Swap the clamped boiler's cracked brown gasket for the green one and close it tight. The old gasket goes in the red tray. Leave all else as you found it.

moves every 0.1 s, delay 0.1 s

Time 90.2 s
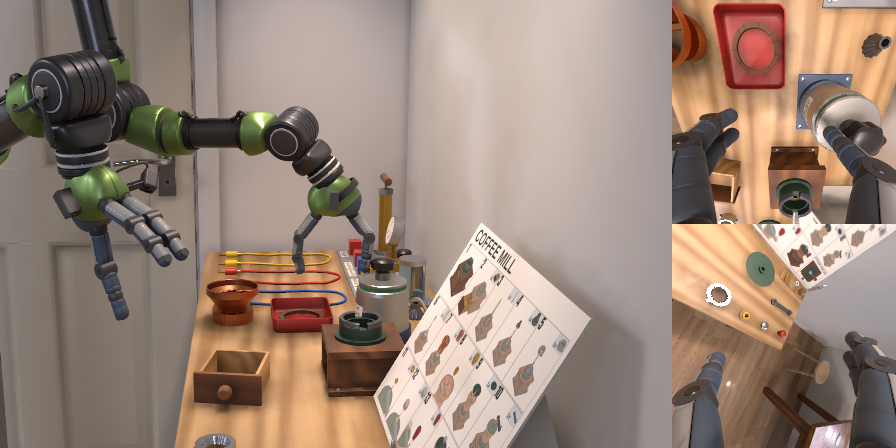C513 R444573499552577463553437443126t500425646i512574647m488574647e357544558 L499603628500600500600500501093t500552647i512442647m488442647e400542657

L524500506t500505499
L524499503t500508499
L520499505t500509499
L518498505t500510498
L518498499
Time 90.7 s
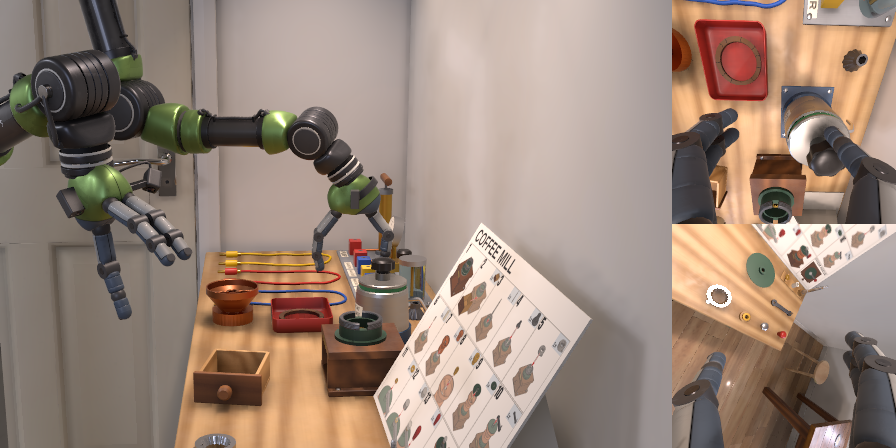C513 R445574499552577463553437443126t500425646i512574647m488574647e358544558 L508604633500600500600500503097t500556646i512442647m488442647e407541656

L522497490t500501500
L526495480
L524495478t500498501
L516496484
L507498492t500499500
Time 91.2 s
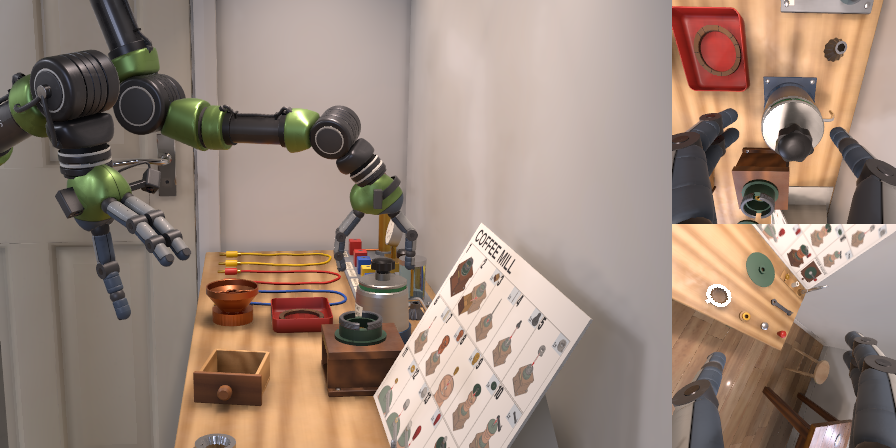C513 R445574499552577463553437443126t500425646i512574647m488574647e357544558 L517603628500600500600500502101t500560646i512442647m488442647e418538653

hold
hold
hold
L499499501499480500500t500497500i500502500m500503500
L499500501500459500500t500489500i500511500m500512500
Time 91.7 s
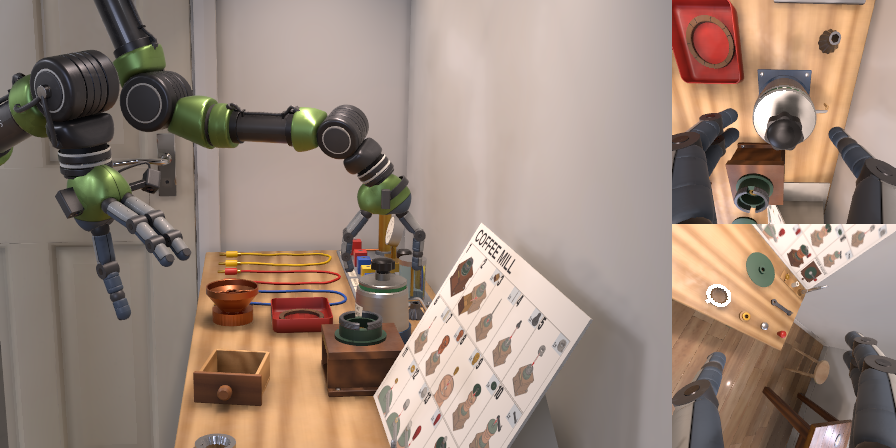C513 R445574499552577463553437443126t500425646i512574647m488574647e357544558 L519602626500600500600500502100t500559646i512442647m488442647e420537652

L500499500500442500500t500488500
L500499500501436499500t500488500i500511500m500512500
L500498500500435499500t500489500i500511500m500512500
L500499500500435499500t500489500i500511500m500511500
L500498501500435500500t500495500i500510500m500505500
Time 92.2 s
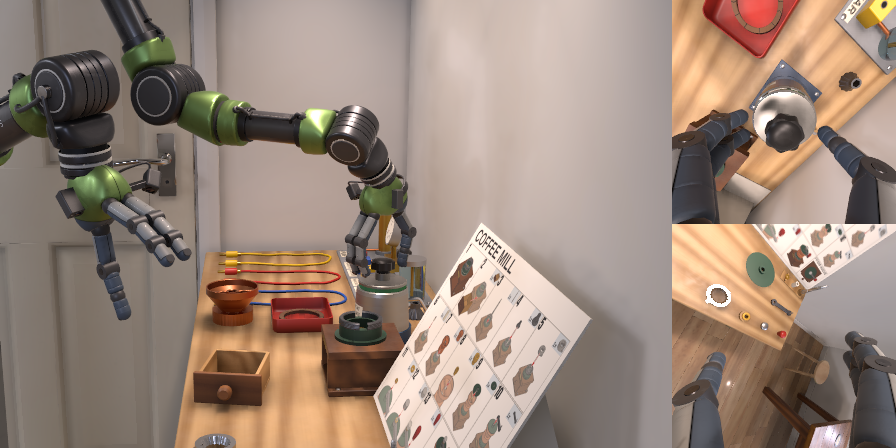C513 R445574499552577463553437443126t500425646i512574647m488574647e357544558 L519603626500600499573501568072t500545646i512455647m488457647e427532646

L500499501501436500500t500495500i500505500m500504500
L500498500501436501500i500501500
L499498501501439501500t500493499i500503499m500506499
L499497501500456500500t500498500m500502500
L498498502500476500500t500501500i500501500m500499500
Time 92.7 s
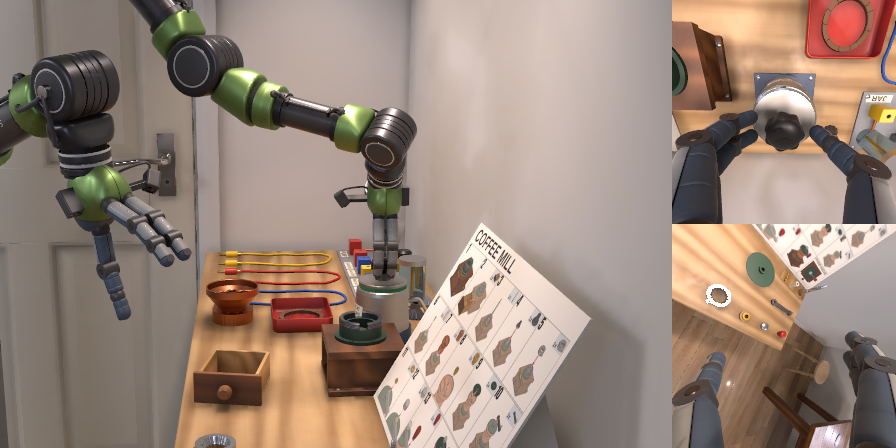C513 R445574499552577463553437443126t500425646i512574647m488574647e357544558 L520603626500600500489500599055t500536646i512464647m488465647e445518639

L498499502500492500500t500502500m500498500
hold
hold
hold
L499499500t500495500i500505500m500505500
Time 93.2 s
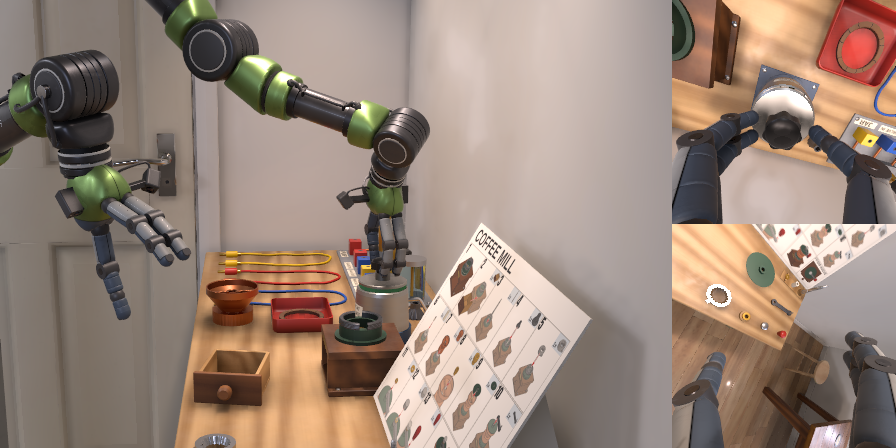C513 R445574499552577463553437443126t500425646i512574647m488574647e357544558 L519602626500600500469500595055t500536645i512464647m488464646e450514638

hold
Lt500495500i500505500
Lt500495500i500505500m500505500
Lt500495500i500505500m500505500
Lt500495500i500505500
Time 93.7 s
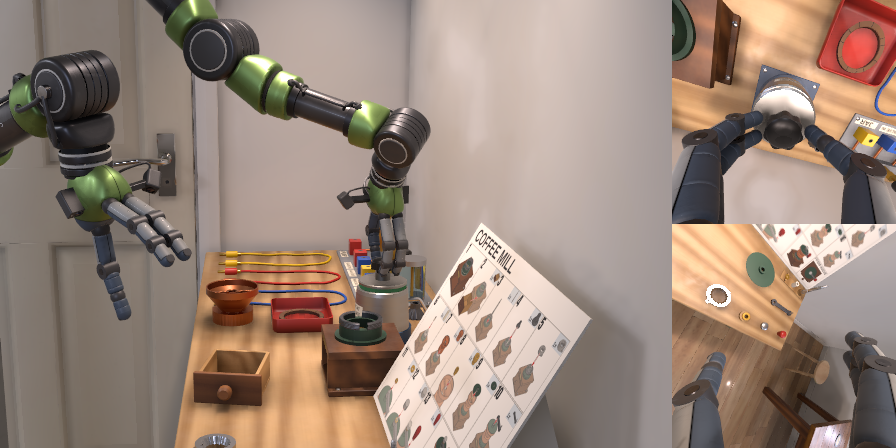C513 R445574499552577463553437443126t500425646i512574647m488574647e357544558 L520602626500600500469500595045t500531645i512470647m488469646e450514638

Lt500495500i500505500m500505500
Lt500501500i500505500m500505500
Lt500501500i500501500
Lt500494498i500505498m500503499
Lt500480494i500514496m500512497
Lt500469487i500522492m500520493
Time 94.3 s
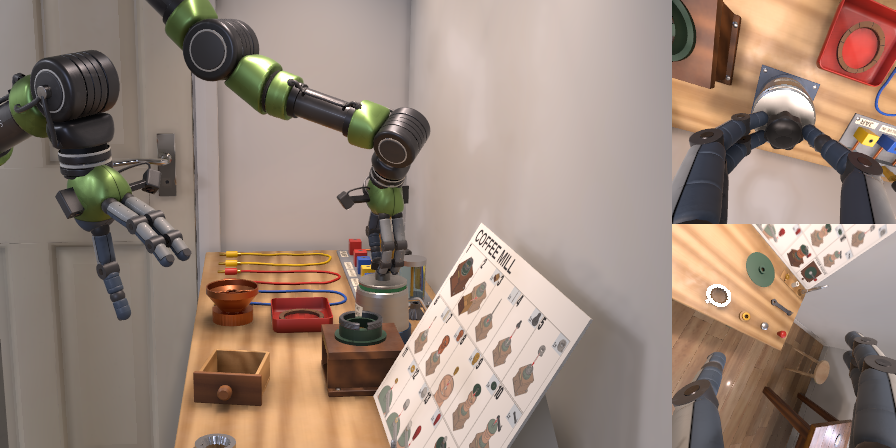C513 R445574499552577463553437443126t500425646i512574647m488574647e357544558 L520602626500600500469500595036t500528645i512475647m488475647e450514638

L498499500500504500500t500467485i500525491m500524491
L498498499500512500500i500526490m500524491
L498498498500521500500
L498498498500528500500
L498498498500533500500
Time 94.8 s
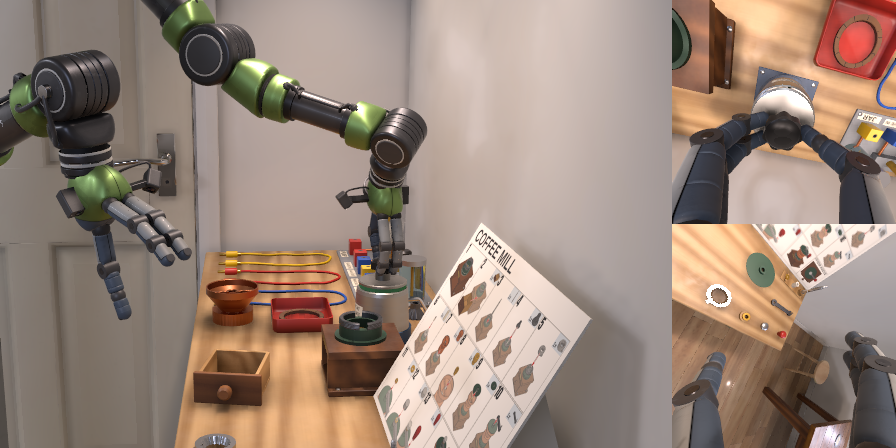C513 R445574499552577463553437443126t500425646i512574647m488574647e357544558 L520603626500600500479500598032t500524644i512476646m488476646e447516638

L498498499500535500500
L498498499500536499500
L498498498500536499500
L498498498500536499500
L498498498500536500500
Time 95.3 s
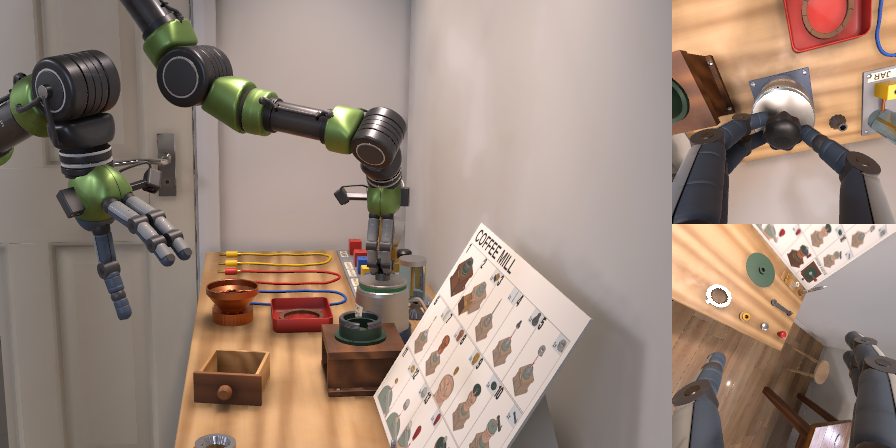C513 R445574499552577463553437443126t500425646i512574647m488574647e357544558 L520603626500600500527501596032t500525644i512476646m488476646e437526641

L498498499500537500500
L498498499500537499500
L497498499500536499500
L497498499500536499500
L497498499500536499500
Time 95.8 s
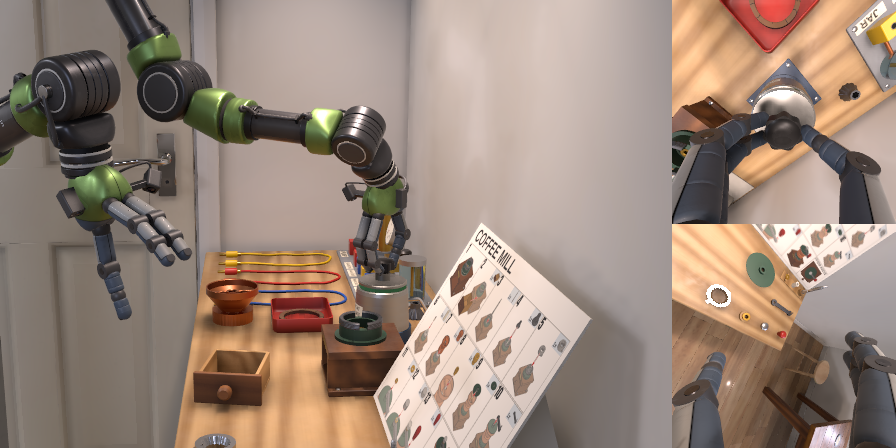C513 R445574499552577463553437443126t500425646i512574647m488574647e357544558 L520603626500600500571501571032t500525644i512476646m488477646e428532645

L497498499500536499500
L497498499500536499500
L497498499500536500500
L497498499500537500500
L497498499500537500500
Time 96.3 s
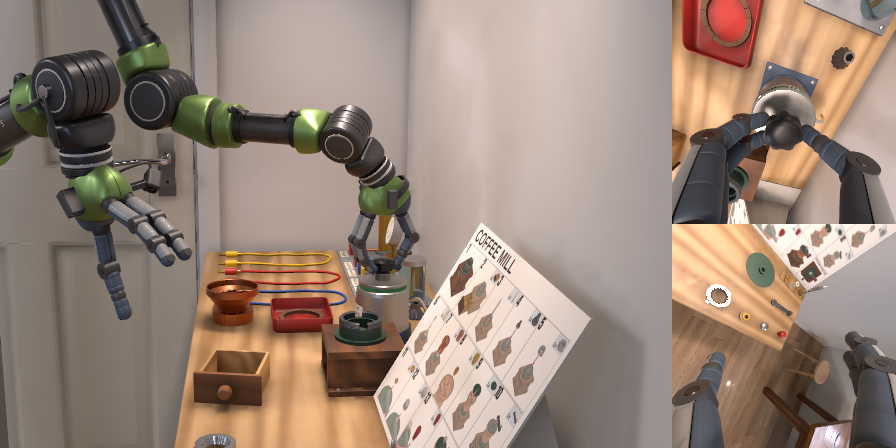C513 R445574499552577463553437443126t500425646i512574647m488574647e357544558 L520603626500600500596500527032t500525645i512476646m488477646e421536650

L497498500500531499500
L498498500
hold
hold
hold
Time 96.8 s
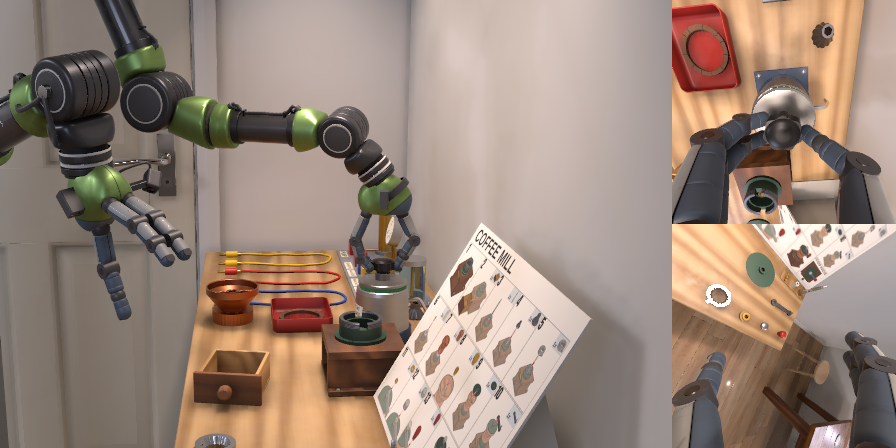C513 R445574499552577463553437443126t500425646i512574647m488574647e357544558 L520603626500600500600500491031t500525644i512476646m488477646e419537652

L497498500500502500500t500476491i500519494m500518494
L497497500t500492498i500507499m500506499
Lt500501500i500499500m500499500
L498498500500499500500t500502500i500498500m500498500
L498499500500485500500t500502500i500497500m500496500
L498500500500468500500t500502500i500496500m500496500
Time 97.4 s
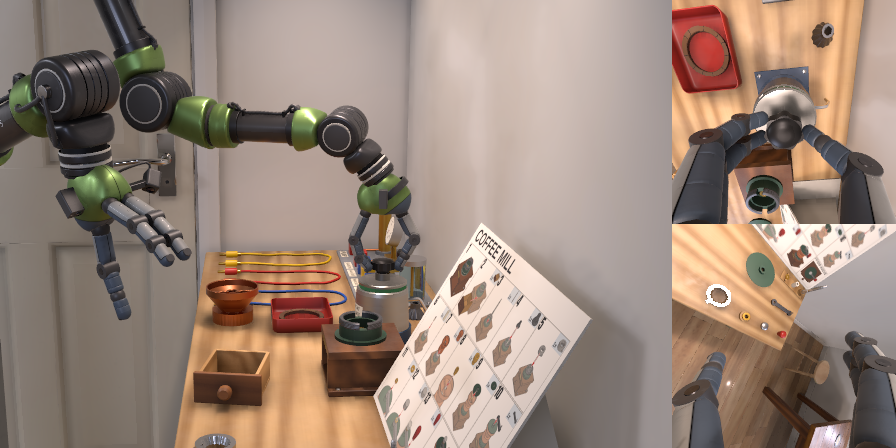C513 R445574499552577463553437443126t500425646i512574647m488574647e357544558 L519602626500600500600500492037t500528645i512474647m488475646e419537652

L498500500500455500500t500509500i500491500m500490500
L500500500500450500500t500510500
L500499500500448500500t500509500
L500498500500451499500t500502500i500497500
L500498501501465499500t500499500
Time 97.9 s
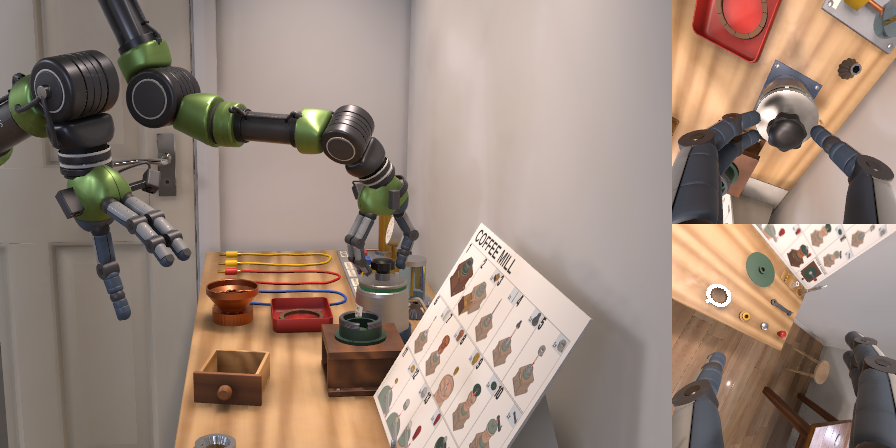C513 R445574499552577463553437443126t500425646i512574647m488574647e357544558 L519603626499600499585501553057t500539645i512466647m488466646e423535648

L500498501501481499500t500497500
Lt500498500
hold
hold
Lt500496500i500504500m500504500
Lt500495500i500505500m500505500
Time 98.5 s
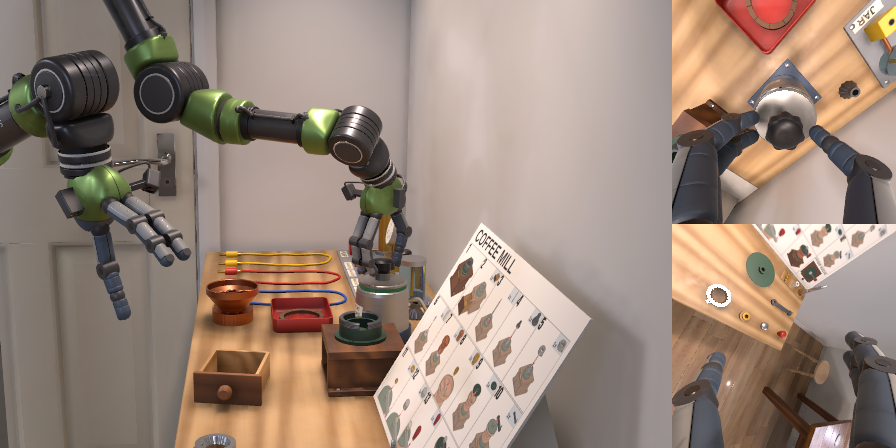C513 R445574499552577463553437443126t500425646i512574647m488574647e357544558 L519602626500600500570500571055t500537645i512465647m488465646e427532645

Lt500495500i500505500
Lt500495500i500505500m500505500
Lt500495500i500505500m500505500
Lt500495500i500505500m500505500
Lt500501500i500505500m500505500
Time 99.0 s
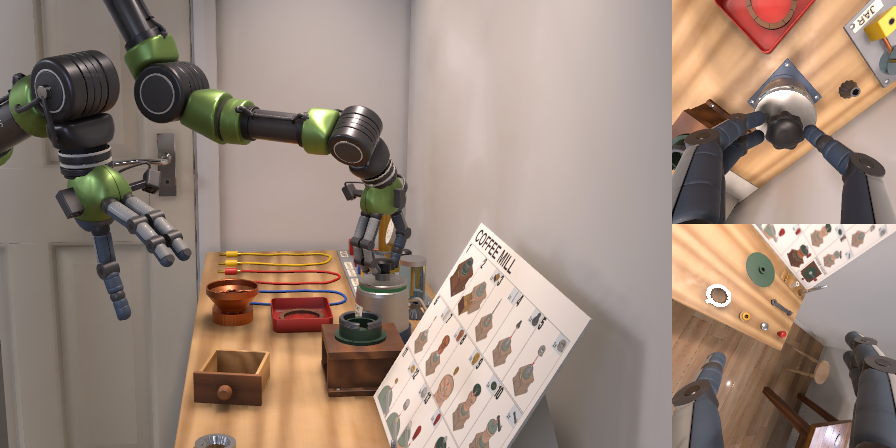C513 R445574499552577463553437443126t500425646i512574647m488574647e357544558 L519602626500600500570500571041t500530645i512472647m488472646e428532645

Lt500501500i500505500m500505500
Li500505500m500505500
Li500505500m500499500
Lt500493499i500505499m500504499
Lt500480494i500513495m500513496
Lt500475491i500517493m500518494
hold
L499499500500501500500t500475490i500520492m500519493
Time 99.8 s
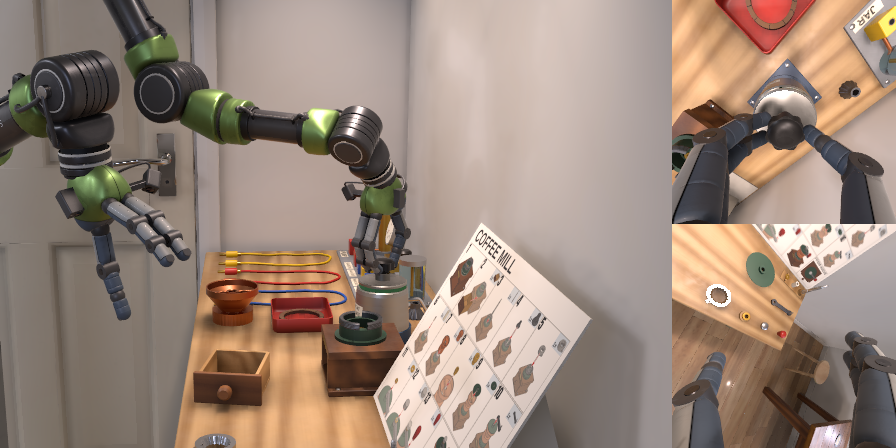C513 R445574499552577463553437443126t500425646i512574647m488574647e357544558 L519602626500600500570500571033t500528645i512478646m488477646e427532645

L499499500500508500500t500473489i500522491m500522492
L499499500500517500500t500470487i500525490m500524491
L499499500500523500500
L499499500500525500500
L499499500500521500500
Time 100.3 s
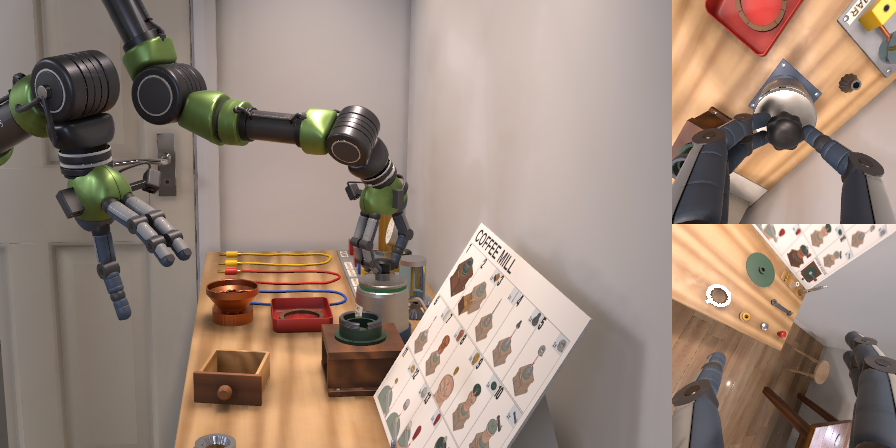C513 R445574499552577463553437443126t500425646i512574647m488574647e357544558 L519602626500600500579500561033t500527644i512478646m488478646e426533646

L499498501500516499500
L498499501500512499500
L498499502500510499500
L498499501500510500500
L498499502500510500500
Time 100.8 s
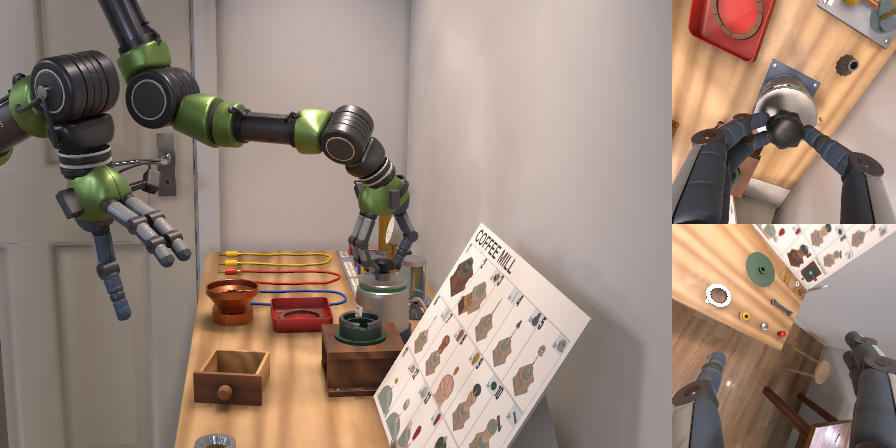C513 R445574499552577463553437443126t500425646i512574647m488574647e357544558 L520602625500600500591500542032t500527644i512477646m488479646e423535648

L498499502500510500500
L498499502500510500500
L499499502500510500500
L499499502500510500500
L498499502500510500500i500527489m500520492
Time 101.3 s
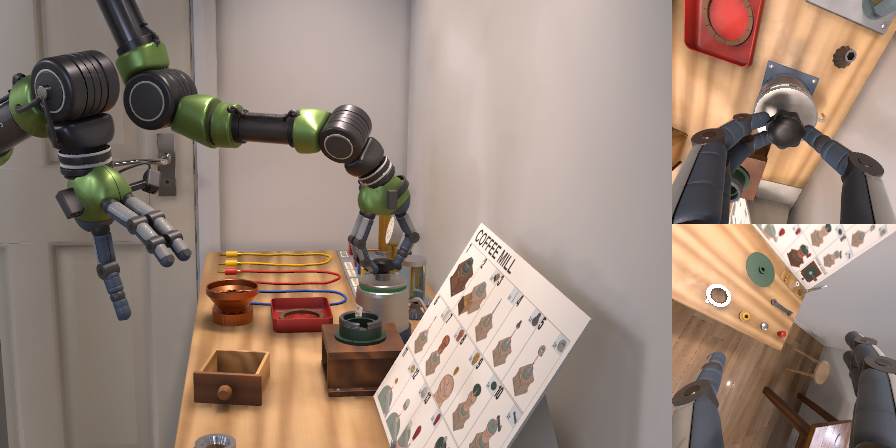C513 R445574499552577463553437443126t500425646i512574647m488574647e357544558 L519602625500600500595500531032t500527644i512477646m488480646e422536649

L498499502500511499500
L498499502500511499500
L499499502500511500500
L499499502501510500500
L499498502501510500500
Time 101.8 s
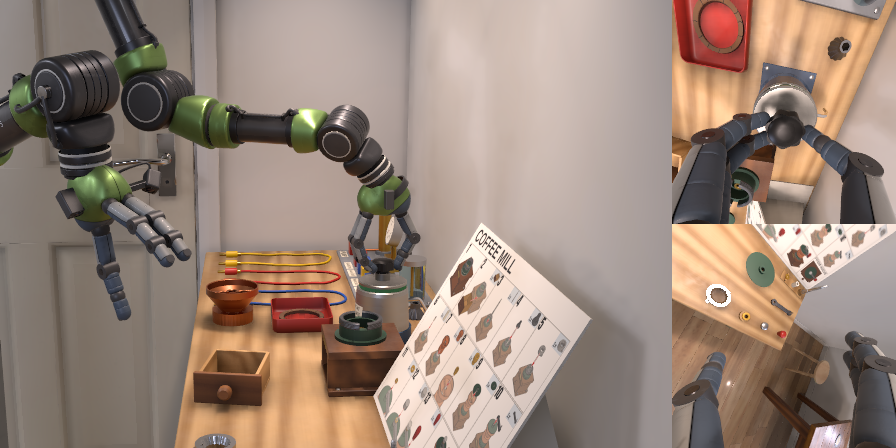C513 R445574499552577463553437443126t500425646i512574647m488574647e357544558 L519602625500600499598500518032t500527644i512476646m488480646e420536650

L499499501500500500500
hold
hold
hold
hold
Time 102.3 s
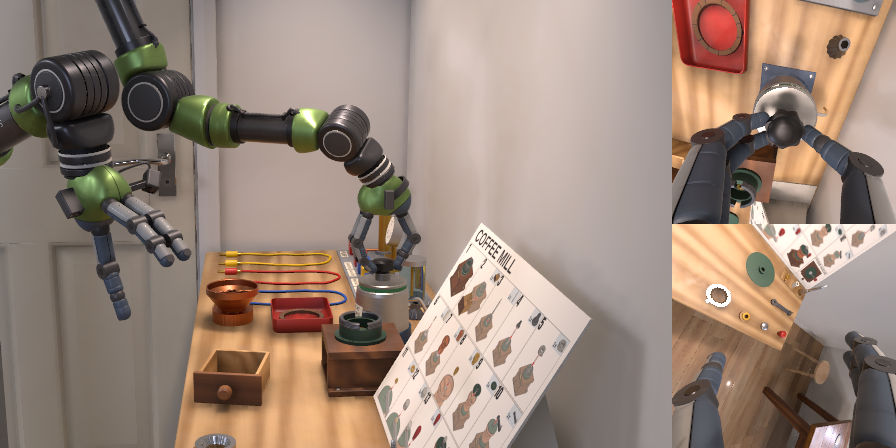C513 R445574499552577463553437443126t500425646i512574647m488574647e357544558 L520602625500600499599500517032t500526644i512476646m488480646e421536650

Lt500475491i500524491m500517493
L499498501t500489497i500511497m500507498
Lt500501500i500499500m500499500
L499496501t500502500i500498500m500498500
L499489501t500503500i500498500m500497500
L498479501t500503500i500497500m500497500
L496466502t500511501i500489500m500486500
L490457503t500515501i500484500m500481500
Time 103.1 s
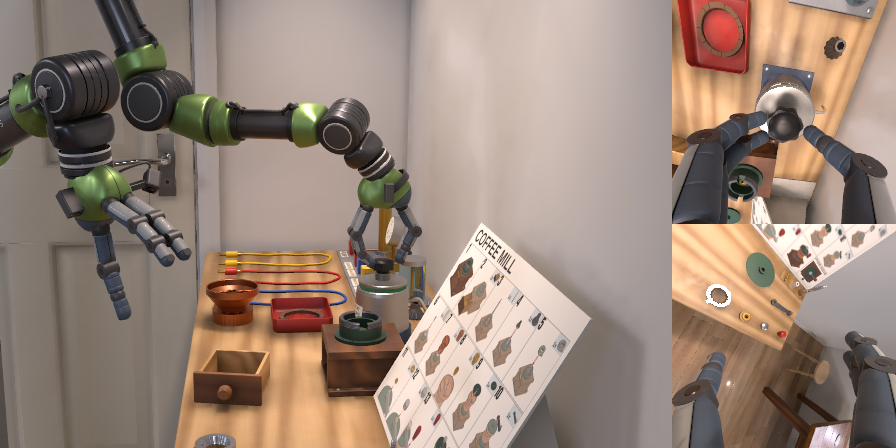C513 R445574499552577463553437443126t500425646i512574647m488574647e357544558 L519598625500600500599500516040t500531644i512472647m488476646e420536650

L477455507t500511501
L463459511t500506500
L451467515m500496500
L445472517
L446477517
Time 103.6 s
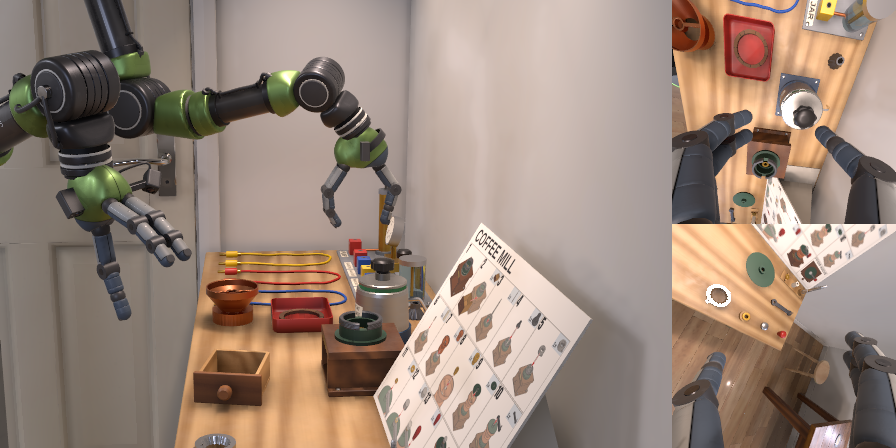C513 R445574499552577463553437443126t500425646i512574647m488574647e357544558 L507582629500600499599500516069t500544645i512457647m488458646e411540654

L450481516
L459485513
L468488510
L481492506
hold
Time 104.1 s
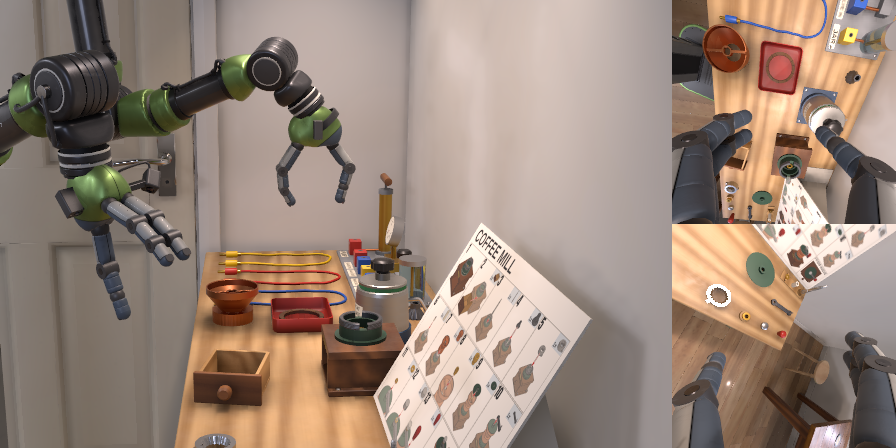C513 R445574499552577463553437443126t500425646i512574647m488574647e358544558 L489575634500600499599500516070t500544645i512457647m488457646e394543659

hold
L499500501
hold
hold
hold
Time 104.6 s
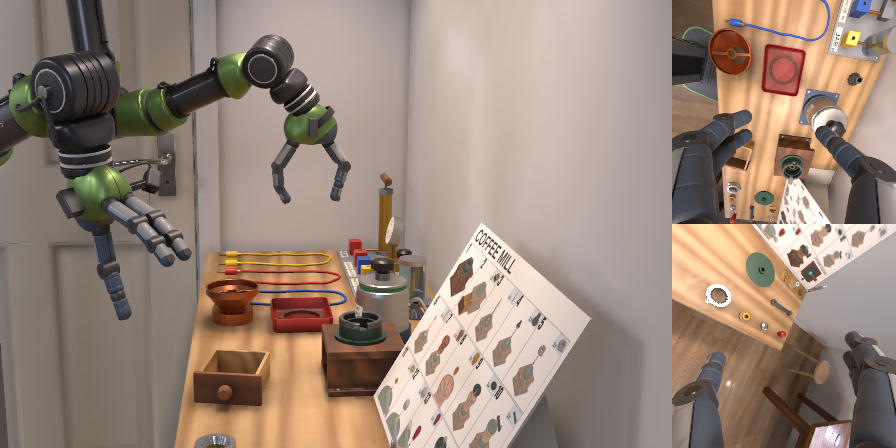C513 R445574499552577463553437443126t500425646i512574647m488574647e358544558 L488574635500600500599500516070t500544645i512457647m488457646e393543660

hold
hold
hold
hold
hold
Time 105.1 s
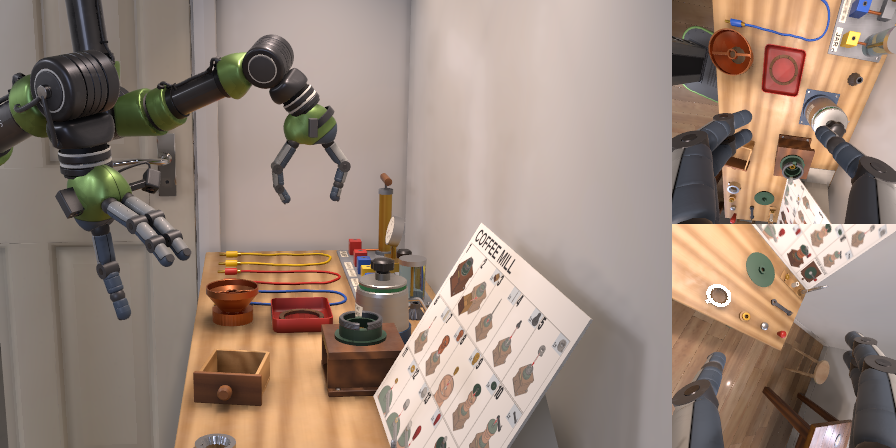C513 R445574499552577463553437443126t500425646i512574647m488574647e358544558 L488574635500600500599500516070t500544645i512457647m488457646e393543660

done
